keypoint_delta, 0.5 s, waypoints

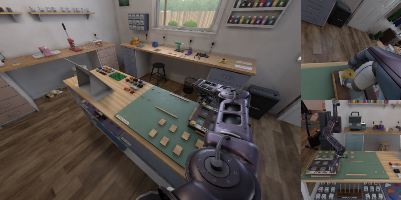R 397 512 550, 0 100 0, 99 0 15, 18, tips 11 24 104, 19 53 105, 5 56 106, -9 36 47, -18 35 43. Base. Camera 567, 0 66 76, 100 0 0

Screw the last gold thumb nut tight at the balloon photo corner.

R500499498513501507486501494t499508498i500496499m500495499r500500500l500500500 B500500500
